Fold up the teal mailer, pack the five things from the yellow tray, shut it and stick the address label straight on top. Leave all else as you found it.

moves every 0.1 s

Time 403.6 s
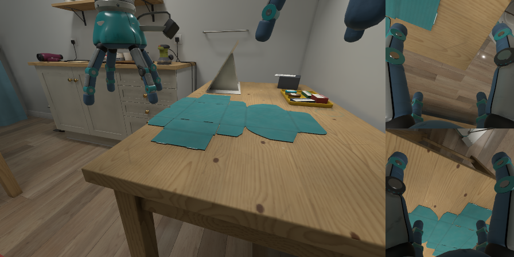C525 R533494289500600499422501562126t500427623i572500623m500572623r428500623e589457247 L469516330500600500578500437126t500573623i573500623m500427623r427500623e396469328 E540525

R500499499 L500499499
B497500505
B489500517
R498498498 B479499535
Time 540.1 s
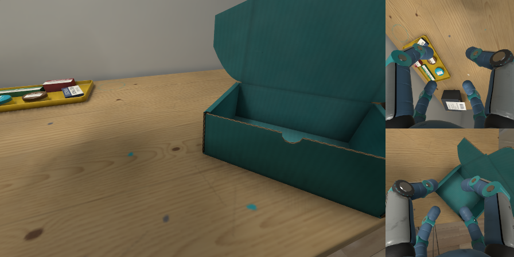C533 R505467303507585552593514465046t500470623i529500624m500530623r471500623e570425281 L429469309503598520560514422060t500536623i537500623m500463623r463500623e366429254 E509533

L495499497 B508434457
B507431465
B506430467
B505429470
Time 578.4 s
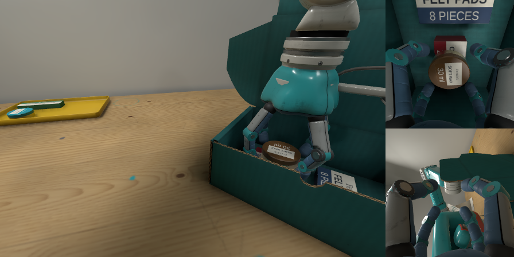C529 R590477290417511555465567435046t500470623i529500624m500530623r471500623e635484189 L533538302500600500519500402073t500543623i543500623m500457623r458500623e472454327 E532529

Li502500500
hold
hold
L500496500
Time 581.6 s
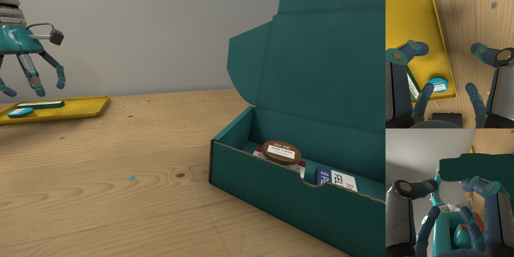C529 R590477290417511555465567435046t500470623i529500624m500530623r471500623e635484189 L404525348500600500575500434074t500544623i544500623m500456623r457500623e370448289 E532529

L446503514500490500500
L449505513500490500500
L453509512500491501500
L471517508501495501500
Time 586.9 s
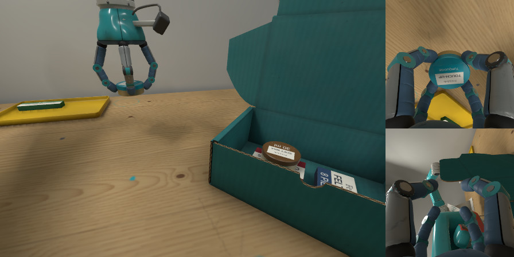C529 R590477290417511555465567435046t500470623i529500624m500530623r471500623e635484189 L470520334500600500534500406047t500530623i530500623m500469623r470500623e402445323 E532529

L553496485500511500500
L552496482500509500500
L550496478500506499500
L548497475500504499500
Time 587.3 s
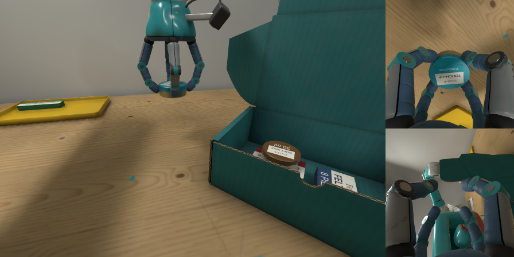C529 R590477290417511555465567435046t500470623i529500624m500530623r471500623e635484189 L493519327499600500521500402047t500530623i530500623m500469623r470500623e424444331 E532529

L547498473e551498505
L546498470500501499500e551498501
L546498469e552499497
L545498468e551500494
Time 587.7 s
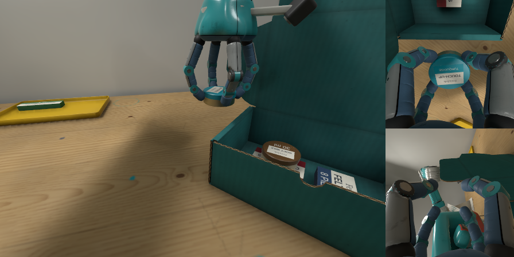C529 R590477290417511555465567435046t500470623i529500624m500530623r471500623e635484189 L513518315500600500519500402047t500530623i530500623m500469623r470500623e446444332 E532529

L545499468e552501490
L545499469e550502487
L545498469e548504484
L544499469e548505480
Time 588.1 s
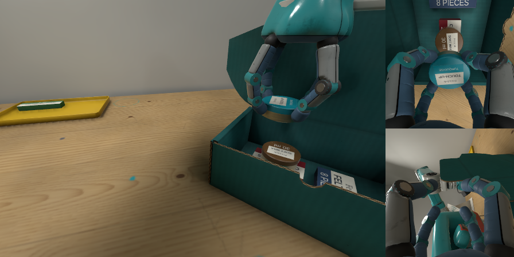C529 R590477290417511555465567435046t500470623i529500624m500530623r471500623e635484189 L533519303500600500519500402047t500530623i530500623m500469623r470500623e468445327 E532529

L544500469e546506477
L537509474e539510479
L523525482
L511536491
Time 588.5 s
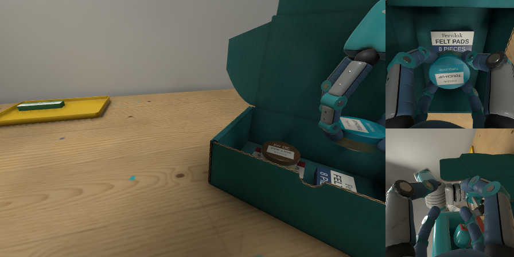C528 R590477290417511555465567435046t500470623i529500624m500530623r471500623e635484190 L548524292500600500519500402047t500530623i530500623m500469623r470500623e484449319 E532529

L504540497
L501534499
L499524499
L499512500500500500500
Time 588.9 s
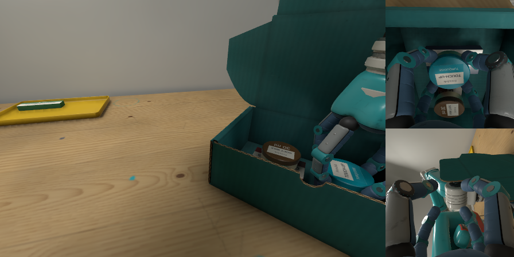C529 R590477290417511555465567435046t500470623i529500624m500530623r471500623e635484189 L550539291500600500519500402047t500530623i530500623m500469623r470500623e488458318 E532529

L499504500
hold
L499499499
hold
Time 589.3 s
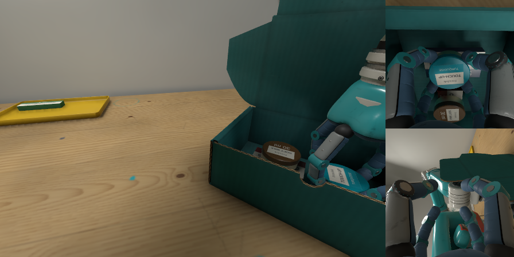C529 R590477290417511555465567435046t500470623i529500624m500530623r471500623e635484189 L550540292500600500519500402047t500530623i530500623m500469623r470500623e488459318 E532529

hold
Lt500488496i483500494m500518494r517500494
Lt500496499i494500499m500506499r506500499
Lt500501500i501500500m500499500r499500500
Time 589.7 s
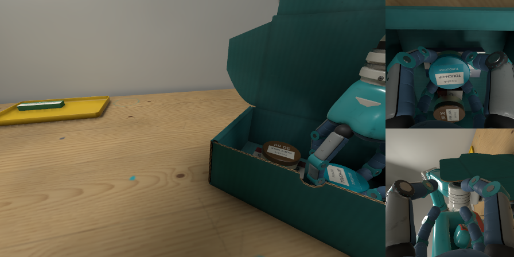C529 R590477290417511555465567435046t500470623i529500624m500530623r471500623e635484189 L549540292500600500519500402048t500530623i531500623m500469623r469500623e488459318 E532529

Lt500502500i502500500m500498500r498500500
Lt500503500i503500500m500497500r497500500
Lt500504500i504500500m500496500r496500500
Lt500510500i509500500m500491500r491500500
